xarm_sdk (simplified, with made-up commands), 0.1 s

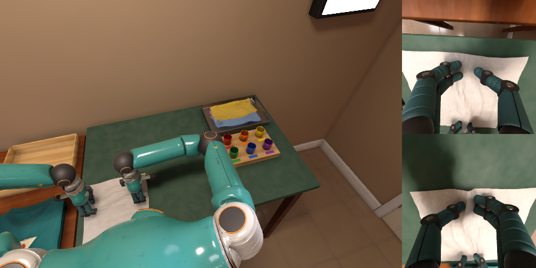R 350 51 867, 0 0 -100, -100 -8 0, 13, tips 0 -14 143, 12 16 145, -12 15 145. L 341 242 867, -1 1 -100, 100 6 -1, 21, tips 0 18 144, 12 -21 146, -12 -18 146. Base. Camera -84 -126 1685, 65 -12 -75, -20 -98 -1
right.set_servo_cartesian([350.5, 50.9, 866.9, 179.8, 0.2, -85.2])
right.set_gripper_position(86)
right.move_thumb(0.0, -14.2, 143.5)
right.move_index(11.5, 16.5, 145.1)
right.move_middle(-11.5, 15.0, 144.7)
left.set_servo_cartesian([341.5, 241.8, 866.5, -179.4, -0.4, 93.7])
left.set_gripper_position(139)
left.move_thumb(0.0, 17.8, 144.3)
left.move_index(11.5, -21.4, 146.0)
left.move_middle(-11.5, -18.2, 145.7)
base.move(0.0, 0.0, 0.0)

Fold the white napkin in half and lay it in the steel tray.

right.set_servo_cartesian([353.6, 51.0, 866.9, 179.9, 0.2, -85.2])
right.set_gripper_position(68)
right.move_thumb(0.0, -13.5, 143.3)
right.move_index(11.5, 14.5, 145.1)
right.move_middle(-11.5, 13.0, 144.7)
left.set_servo_cartesian([344.5, 242.1, 866.6, -179.5, -0.4, 93.7])
left.set_gripper_position(89)
left.move_thumb(0.0, 13.8, 143.3)
left.move_index(11.5, -17.3, 145.0)
left.move_middle(-11.5, -14.3, 144.7)
base.move(-0.1, -0.3, 0.0)
